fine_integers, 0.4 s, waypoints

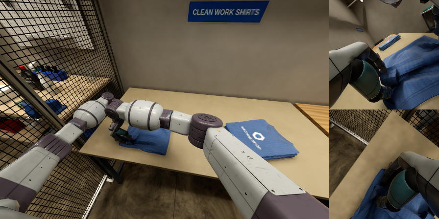R 537 331 47, 0 -49 -87, -1 87 -49, 41, tips 22 27 153, 30 89 154, 6 88 154. L 731 333 59, 1 -50 -86, -1 86 -50, 41, tips 21 -27 153, 30 -89 155, 6 -88 155. Base. Head 10 42. Camera 181 15 681, 73 13 -67, 17 -98 0
53655,33120,4744,-89,30357,-8033,4101,2167,2706,15285,3010,8886,15424,553,8808,15441,73100,33284,5853,-112,30282,-8196,4100,2148,-2708,15304,2975,-8861,15468,587,-8834,15460,0,0,0,1758,7327

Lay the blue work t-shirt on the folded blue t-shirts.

53612,33290,4908,-77,30388,-7845,4081,2156,2724,15286,3011,8917,15498,552,8877,15445,73175,33474,6008,-110,30284,-8195,4014,2151,-2711,15310,2973,-8867,15472,581,-8869,15464,-2,-29,1,1758,7322
